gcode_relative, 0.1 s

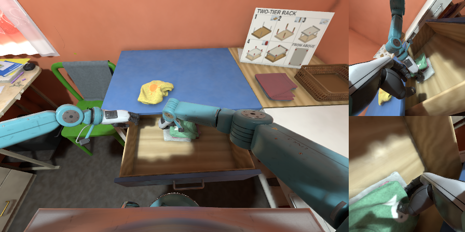R 535 15 668, 33 -42 -84, -2 89 -46, 30, tips 15 24 124, 21 69 125, 4 69 125. L 463 194 803, 27 -18 -95, -25 93 -25, 26, tips 15 -26 124, 21 -67 125, 4 -68 125. Base. Head 0 55. Camera 165 0 1290, 57 0 -82, 0 -100 0

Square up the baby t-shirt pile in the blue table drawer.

T1 G91 G1 X0.1 Y-0.9 Z-3.7 A2.0 B0.2 C0.2 S48.3
T1 M100 (thumb) 0.0 -2.0 0.0
T1 M100 (index) 0.0 2.4 0.0
T1 M100 (middle) 0.0 2.5 0.0
T2 G91 G1 X0.0 Y0.0 Z0.0 A0.0 B0.0 C0.0 S26.6
